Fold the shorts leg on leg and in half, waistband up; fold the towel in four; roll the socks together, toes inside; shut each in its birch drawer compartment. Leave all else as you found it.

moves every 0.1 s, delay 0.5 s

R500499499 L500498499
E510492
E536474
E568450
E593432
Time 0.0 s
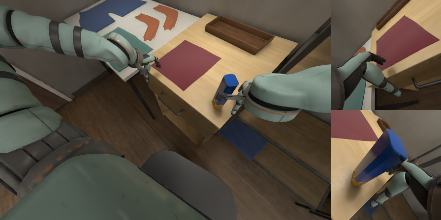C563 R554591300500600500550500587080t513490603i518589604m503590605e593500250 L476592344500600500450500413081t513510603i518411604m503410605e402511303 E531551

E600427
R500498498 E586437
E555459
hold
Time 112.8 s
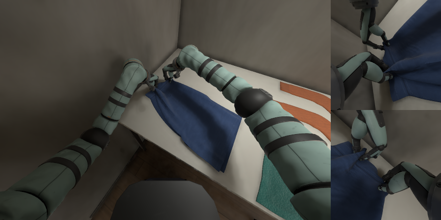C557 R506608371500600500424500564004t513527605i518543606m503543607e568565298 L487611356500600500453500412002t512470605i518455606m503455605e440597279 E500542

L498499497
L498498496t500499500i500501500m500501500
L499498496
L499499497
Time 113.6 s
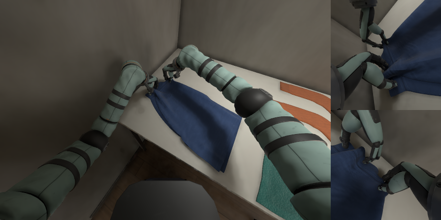C557 R506608371500600500424500564004t513527605i518543606m503543607e568565298 L486611354500600500453500412045t513490605i518432606m504432605e439598278 E500542

L499498497
hold
hold
hold
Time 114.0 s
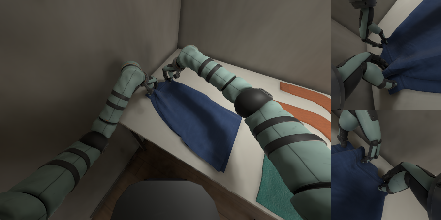C557 R506608371500600500424500564004t513527605i518543606m503543607e568565298 L485611353500600500453500412044t513489605i518432605m503432605e438599277 E500542

L500499499
L500501499
L500502499
L500502499
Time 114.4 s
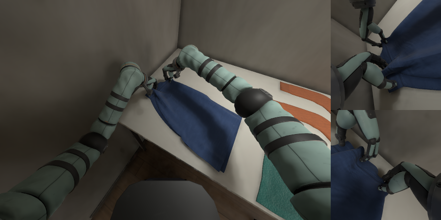C557 R506608371500600500424500564004t513527605i518543606m503543607e568565298 L485611352500600500453500412044t513489605i518432605m503432605e438599277 E500542

L500502498
L500502498
L500502499
hold
hold
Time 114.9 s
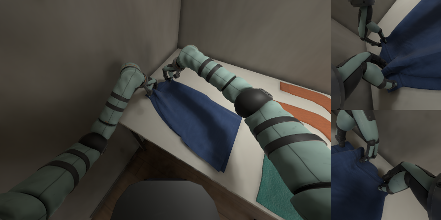C557 R506608371500600500424500564004t513527605i518543606m503543607e568565298 L485612352500600500453500412044t513489605i518432605m503432605e438599276 E500542

hold
hold
hold
Li500501500
hold
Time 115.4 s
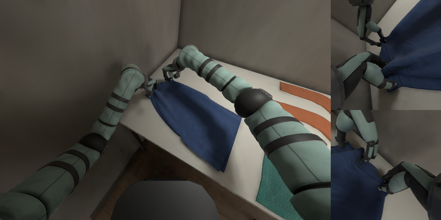C557 R506608371500600500424500564004t513527605i518543606m503543607e568565298 L485613352500600501453501412044t513489605i518432605m503433605e437600276 E500542

hold
Lt500495500i500505500m500505500
L500501500
L501501501t500495500
Lt500496500i500505500m500505500
L500501500t500496500i500505500m500505500
L501501501t500496500i500505500m500505500
L501502501t500495500i500505500m500505500
Lt500495500i500505500m500505500
L500502500t500495500i500505500m500505500
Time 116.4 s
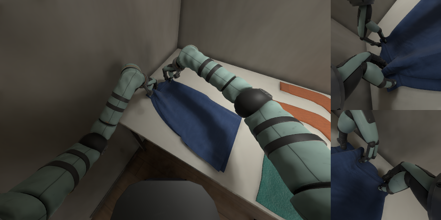C557 R506608371500600500424500564004t513527605i518543606m503543607e568565298 L485613353500600501453501412037t513485605i518436605m503436605e438599277 E500542

R500498499 L500502501t500495500i500505500m500505500
L500502501t500495500i500505500m500505500
L500502501t500495500i500505500m500505500
L500502500t500494500i500505500m500505500
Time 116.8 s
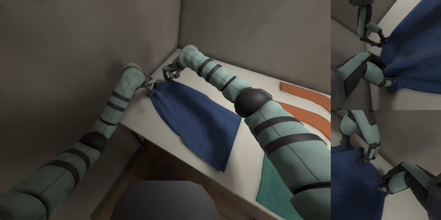C557 R506608371500600500424500564004t513527605i518543606m503543607e568565298 L486613354500600501453501412028t513481605i518440605m503441605e438599277 E500542

L500502500t499494500i500506500m500506500
L500502501t499494500i500506500m500506500
L500502501t500493500i500506500m500506500
L500502500t500493499i500507499m500506499
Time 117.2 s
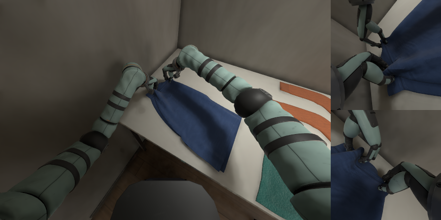C557 R506608371500600500424500564004t513527605i518543606m503543607e567565298 L486613355500600501453501412019t513476605i518444605m503445605e438598278 E500542

L500503500t500492499i500507499m500507499
L500503500t500490497i500506498m500504498
L500502500t502478492i499513495m500507497
L499502499t504467484i499520491m501511494
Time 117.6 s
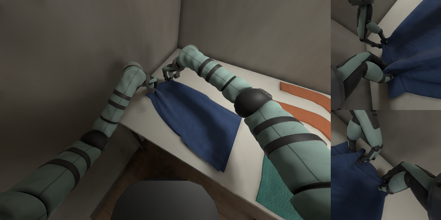C557 R506608371500600500424500564004t513527605i518544606m503543607e567565298 L487613356500600501453501412009t513471605i518449606m503450606e439598279 E500542

Lt504464481i498522489m501512494
hold
hold
hold
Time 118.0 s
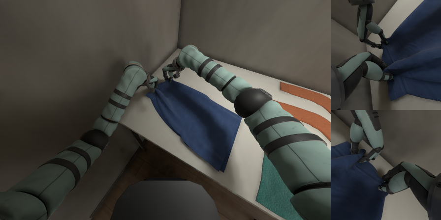C557 R506608372500600501424500564004t513527605i518544606m503543607e567565298 L487613356500600501453501412005t513470606i518452606m503453606e439597279 E500542

L500502499
hold
hold
R501496498 L500498498
R502494498 L501494498
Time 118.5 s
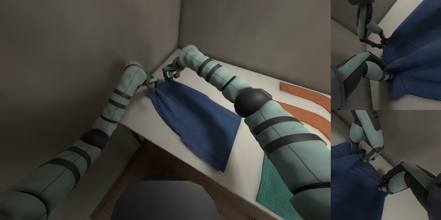C557 R506608372500600500424500564004t513527605i518543606m503543607e567565298 L487613356500600501453501412003t513469606i519453606m504454605e439597279 E500542

R502492498 L502490498
R502491497 L502488497
R503491497 L502487496
R502491497 L502486497
R502491497 L502486497
R503492497 L503486497
R503492497 L503486497
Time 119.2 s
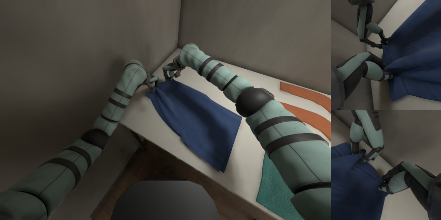C557 R507606371500600500424500565004t513527605i518543606m503543607e569564298 L488610355500600500453500412003t513469606i519453606m504453606e440596279 E500542

R502491498 L502486497
R502491498 L502487497
R502492497 L502488498
R502493497 L502488498
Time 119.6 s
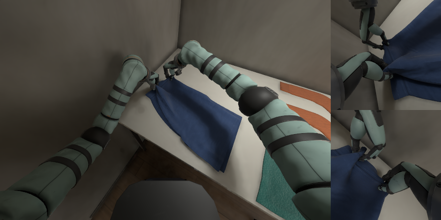C557 R508603370500600500424500565004t513527605i518543606m503543607e571563298 L488605355500600500453500412003t513469606i519453606m504453606e441595281 E500542

R502493498 L501490497
L501493498
hold
hold
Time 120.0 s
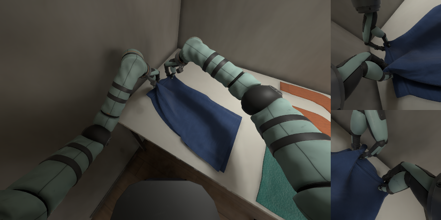C557 R509600370500600500424500565004t513527605i518543606m503543607e572562298 L490600354500600500453500412003t513469606i519453606m504454606e442593282 E500542

hold
hold
R500498498
R499500498 L499501499
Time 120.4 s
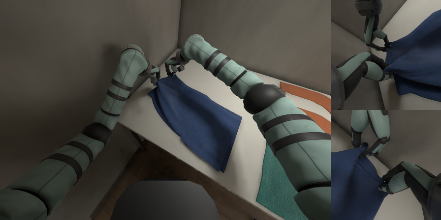C557 R509598370500600500424500564004t513527605i518543606m503543607e573561298 L490597353500600500453500412003t513469606i519453606m504454606e443592283 E500542

R499504499 L498505500501500499500
R498506500 L498509501
R497507500 L498511501502500499500
R497509500 L498512501502500499500
R497509500 L498512501502500498500
R497509500 L497512502
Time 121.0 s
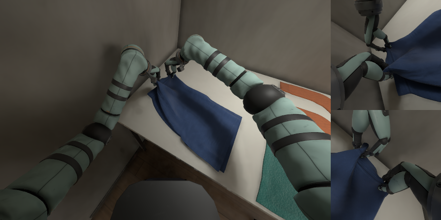C557 R509599370500600500424500564004t513527605i518543606m503543607e572562298 L490598354500600501453501412003t513468606i519453606m504454606e442593283 E500542

R497508499 L497512502502500499500
R497507499 L498512501
R497507500 L498510501502500499500
R499505500 L498506501
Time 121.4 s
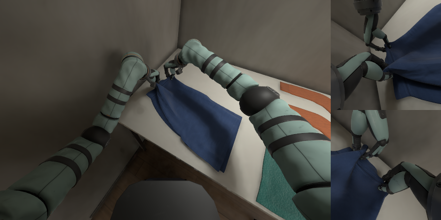C557 R508604371500600500424500564004t513527605i518543606m503543607e570564298 L489604355502600503453504412003t513468606i519453606m504453606e440596280 E500542

L499502499
R500498498
hold
hold
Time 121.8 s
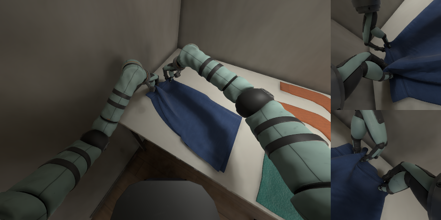C557 R506608371500600500424500564004t513527605i518543606m503543607e568565298 L488610356503600506453507412003t513468606i519453606m504453606e439598278 E500542

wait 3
L500498498t504468484i497520491m500510495
L499499497t501484493i498507496m499500498
L499499497t500508499i499489500m499486500
L499499497t499521499i499482499m499481499
L498499497t500524499i500479499m500482499
L498498497i500486499
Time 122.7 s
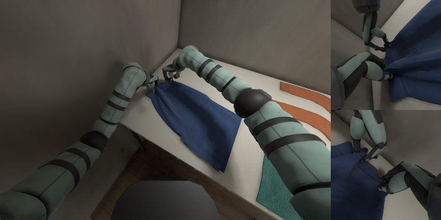C557 R506609371500600500424500564004t513527605i518543606m503543607e567566297 L488610356504600506453507412003t513468606i519452606m504453606e438599277 E500542

L499498496t500507499i500494500m500495500
L499499496t500501500i500500501m500499501
L499499497
L499499497i500501500
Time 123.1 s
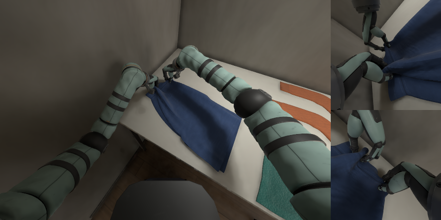C557 R506609371500600500424500564004t513527605i518543606m503543607e568566297 L487611355504600506453507412025t513478605i518441605m503440605e438599277 E500542

L498499496t500499500
hold
L499498497
L499498497
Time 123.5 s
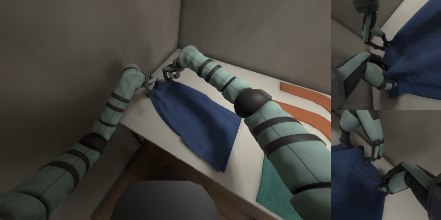C557 R506609371500600500424500564004t513527605i518543606m503543607e568566297 L487611354504600506453507412046t513490604i518432605m503432605e437600276 E500542

L499499497
L499499497
hold
L500498498
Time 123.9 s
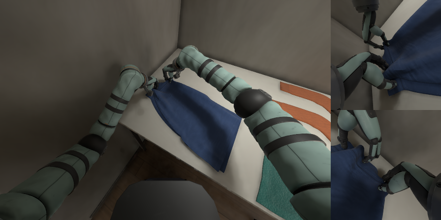C557 R506609371500600500424500564004t513527605i518543606m503543607e568566297 L486611353504600506453507412044t513489604i518432605m503432606e437600275 E500542

hold
hold
hold
hold
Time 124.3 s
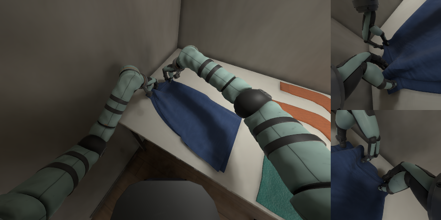C557 R506609371500600500424500564004t513527605i518543606m503543607e568566297 L486611353504600506453507412044t513489604i518432605m503432606e436601275 E500542

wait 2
L500499499
L500501499
L500502499
L500502499
L500502499
L500502499
L500502499
hold
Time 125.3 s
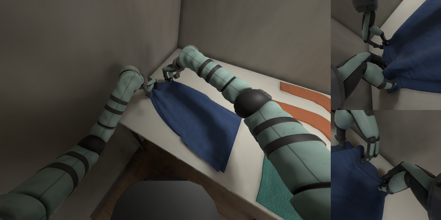C557 R506609371500600500424500564004t513527605i518543606m503543607e567566297 L486612353504600506453507412044t513489604i518432605m503432606e436601274 E500542

L500502500
Lt501500501
hold
hold
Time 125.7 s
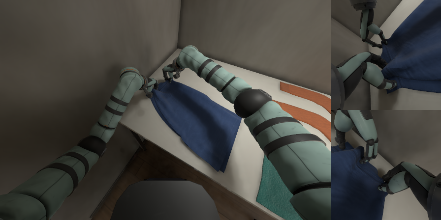C557 R506609371500600500424500564004t513527605i518543606m503543607e567566298 L486613353504600506453507412044t512489604i518432605m503432606e436602274 E500542

L500503499m500500499
hold
hold
hold
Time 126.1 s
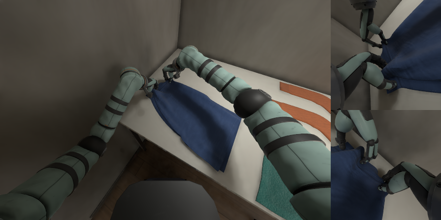C557 R506609372500600500424500564004t513527605i518543606m503543607e567566298 L486613353503600506453507412044t512489605i518432605m503433605e436601275 E500542

Lt501496500i500505501m500504501
L500502500
L501503501i500505500m500504501
L501503501t500495500i500506500m500505500
L501502501501500499500i500507500m500506500
L501502501502500499500i500506500m500506500
L501503501t501495500i500508500m500506500
L500503501501500500500t501494500i500508500m500506500
L501503501502500499500i500508499m500506499
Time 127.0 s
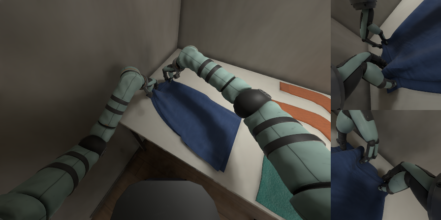C557 R506609372500600500424500564004t513527605i518543606m503543607e567566298 L486613354503600506453507412039t512488605i518436606m503436606e437601275 E500542

L501503501t500494500i500510499m500506500
L500503501502500499500t500494500i500510499m500506500
L500503501502500499500t500493500m500505500
L501503501502500499500t500492500i499509499m500506500
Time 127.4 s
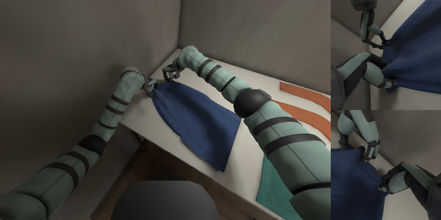C557 R506609372500600500424500564004t513527605i518543606m503543607e567566298 L487613354504600508453509412032t512486605i518442606m503443606e437601275 E500542

L501503501503500499500t500492500i499509499m500506500
L500503501503500499500t500492499i500509498m500506499
L500503501503500499500t500496499i500509497m500507499
L501503501502500499500i500504499m500507499
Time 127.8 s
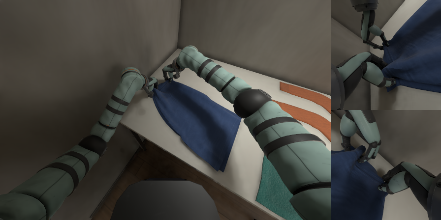C557 R506609372500600500424500564004t513527605i518543606m503543607e567566298 L487613355506599510453512412021t513483605i518449606m503449606e436601275 E500542

L501502501502500499500m500506499
Lt501491498i499505498m500503498
L500503500t502478494i498512495m501506496
Lt504468488i498519491m501509494
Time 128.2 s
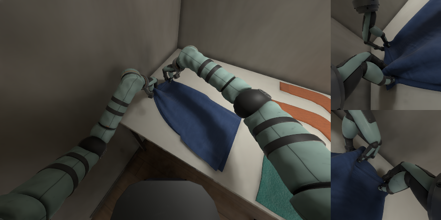C557 R506609372500600501424500564004t513527605i518543606m503543607e567566298 L488613356507599514454516413011t512478605i518454606m503454606e436602274 E500542

Lt504466486i498521489m501511494
Lt504468486
Li498521489
Lt504468485m501512493
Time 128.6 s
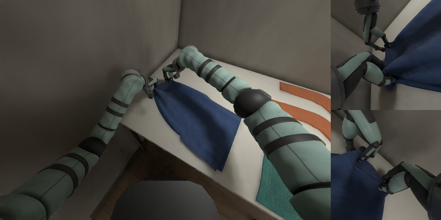C557 R506609372500600500424500564004t513527605i518543606m503543607e567566298 L488612356508598516454518413009t512479605i518457606m503458606e436602273 E500542

Li498522488
Lt504467485i497522488m501513493
hold
hold
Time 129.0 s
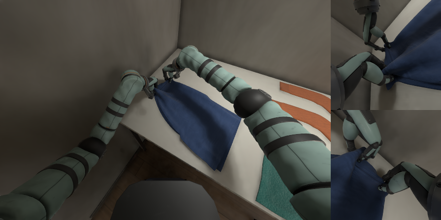C557 R506609372500600501424500564004t513527605i518543606m503543607e567566298 L488613356509598516454518413005t512475604i517458606m504457606e436602273 E500542

R501496499 L500499499
R501494498 L501495498499500501500
R502493498 L501492498
R503492497 L501489497499500500500
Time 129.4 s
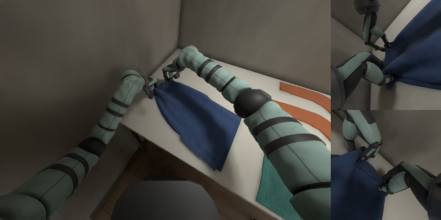C557 R506609372500600500424500564004t513527605i518543606m503543607e567566298 L488613356509598516454518413005t512475604i518457606m502458606e436602273 E500542

R503491497 L502488497499500500500
R502491497 L502488497499500501500
R502491497 L501487497499500501500
R503492497 L501487497499500501500
R503492498 L502487497498501501500
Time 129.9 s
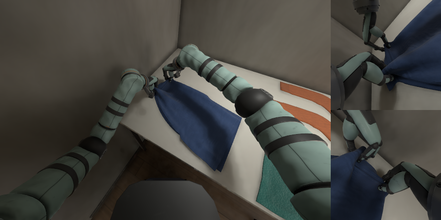C557 R507607371500600500424500564004t513527605i518543606m503543607e569565297 L488611356508599515454517413005t512475604i518457606m502458606e437601274 E500542

R503491498 L502487497
R502491497 L501487497499500501500
R502492497 L501488497499500501500
R502492497 L501489497499500501500
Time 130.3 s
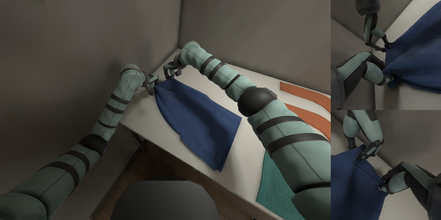C557 R508604370500600501424499565004t513527605i518543606m503543607e571564298 L489606355507599513454515413005t512475604i518457606m502458606e438600276 E500542

R503493498 L501489497499500501500
R503493498 L501489497
R502493498 L501490497499500500500
L500493498499500500500
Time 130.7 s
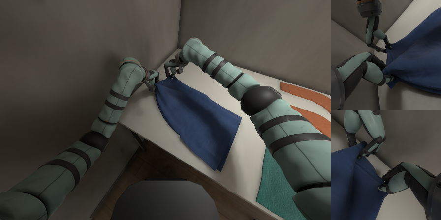C557 R509601370500600500424499565004t513527605i518543606m503543607e572562298 L490601354506599511453513413005t512475604i518457606m502458606e439598278 E500542

hold
hold
hold
R502495497 L502492497
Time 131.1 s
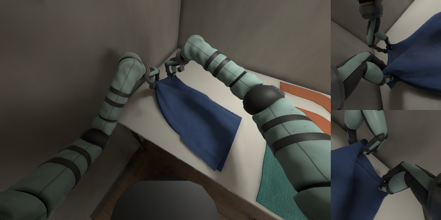C557 R509598369500600500424500564004t513527605i518543606m503543607e573561298 L491597353505599510453511413005t512475604i518457606m502458606e440596280 E500542

R504491495 L504487495499500501500
R505489495e506494500 L506485494
R505489495501500501500 L507484493499500501500e501490508
R505489495 L507483493498499501500e496486510
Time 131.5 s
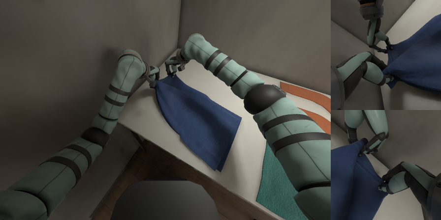C557 R510598369500600500424500565004t513527605i518543606m503543607e573561298 L491596353505599509453511413005t512475604i518457606m502458606e440595280 E500542

R506488494 L507484493e500487509
R507488494500499501500 L508484492499500500500
R508488494 L510483491499500500500
R507489493501500501500 L511484491i497523488
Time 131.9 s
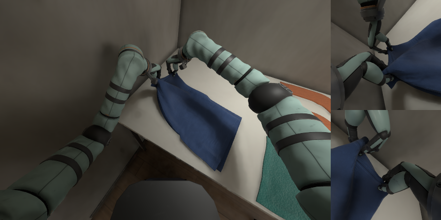C557 R511594368499600501424499565004t513527605i518543606m503543607e577559298 L493590351504600508453509412005t512475604i518457606m502458605e442593283 E500542

R508490493 L511485491499500501500e504489508
R508490493501500501500 L511485491e498485510
R508491493501500502500 L511486491499500500500t504466485m503513494e501487508
R507492493502500502500 L511488491
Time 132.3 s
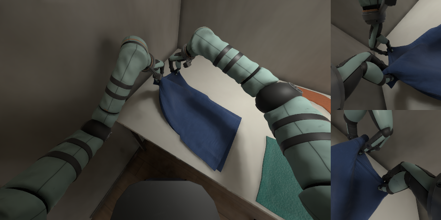C557 R514590366498600501423497564004t513527605i518543606m503543607e581558297 L497584348503600506453507412005t512475604i518457606m502458605e444589286 E500542

R508492494 L511489491
R508492494501500501500 L511489491499501500500t504465484i497523487m503513493
R506494494 L510490491e503491505
R504496496 L505494494e499493505
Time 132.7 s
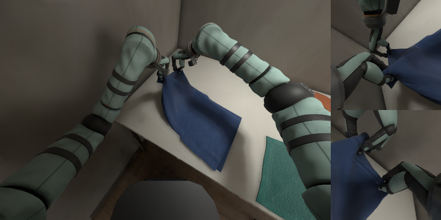C557 R517586363496600503424495564004t513527605i518543606m503544607e587558295 L502579345502600505454506412005t512475605i518458606m502459606e445584289 E500542

Lt504465484
hold
hold
hold
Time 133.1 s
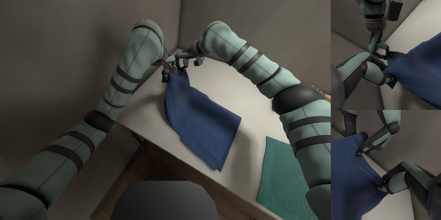C557 R520583361494600505424492564004t513527605i518543606m503544607e591557294 L507575342502600505453505412004t512475605i518457606m502459606e448581291 E500542

B500499500
B496494500
B489483500
B482471500
B476461500
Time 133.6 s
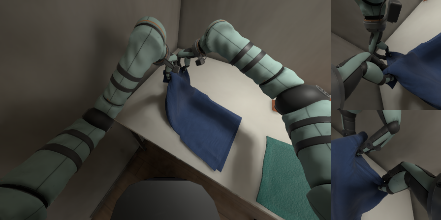C557 R521583361494600505424492564004t513527605i518543606m503544607e592557293 L508575341502600505453505412004t512475605i518457606m502459606e447580291 E500542

R505498497501500501500 B471454500
R502499498 B469451500
B469451500
B472455500
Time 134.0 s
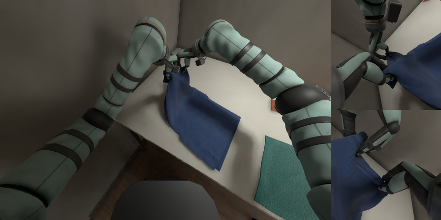C558 R522583360495600504424493564004t513527605i518543606m503544607e596557291 L508575341503600504453505412004t512475605i518457606m502459606e452580289 E500542

B476462500
B482471499
B489482499
hold
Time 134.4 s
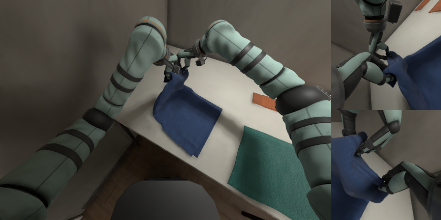C557 R521582361494600505424492564004t513527605i518543606m503544607e594557292 L508574341502600505453505412004t512475605i518457606m502459606e450580290 E500542

hold
R497499500 L497499500 B500500500
hold
hold
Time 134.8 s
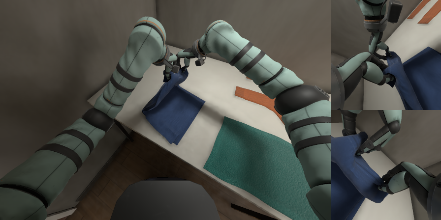C557 R520583361493600505424491564004t513527605i518543606m503544607e590557294 L507574342502600505453505412004t512475605i518457606m502459606e446580292 E500542

hold
hold
hold
hold
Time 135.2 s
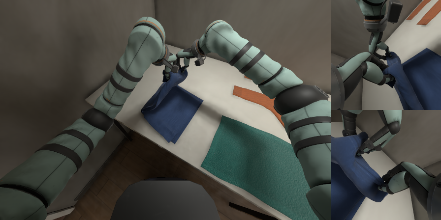C558 R521583361494600505424492564004t513527605i518543606m503544607e593557293 L508575341503600504453505412004t512475605i518457606m502459606e449580291 E500542

hold
hold
hold
hold
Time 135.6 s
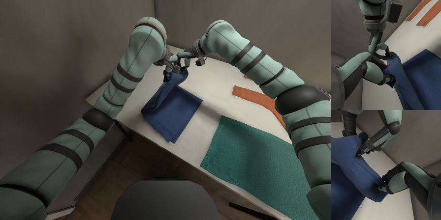C557 R521583361494600505424492564004t513527605i518543606m503544607e592557293 L508575341502600505453505412004t512475605i518457606m502459606e447580291 E500542

hold
hold
hold
hold
